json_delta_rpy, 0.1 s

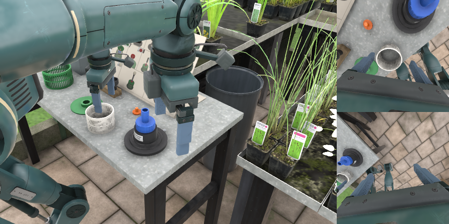R 396 -273 1077, 0 0 -100, 0 -100 0, 110. L 324 130 897, 0 0 -100, -52 -85 0, 96. Base. Camera 249 -663 1409, 28 76 -58, 94 -33 2

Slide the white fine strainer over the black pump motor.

{"left": {"position": {"x": -5.1, "y": 5.7, "z": -8.1}, "rotation": {"roll": 0.1, "pitch": 0.2, "yaw": 1.6}, "grip": 1.00}}
